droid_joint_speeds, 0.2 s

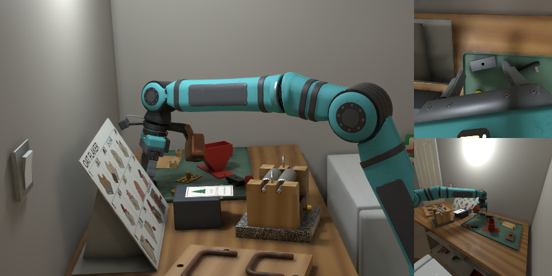R joints 30 21 73 11 75 131, 820 -388 58, 25 8 -97, 30 -95 0, 82. Base. Camera 557 1390 616, 5 -97 -25, -100 -4 -5

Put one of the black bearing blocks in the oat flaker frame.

[-0.02, 0.04, 0.10, 0.00, -0.14, -0.01, 0.25, 0.000, 0.000, 0.00]
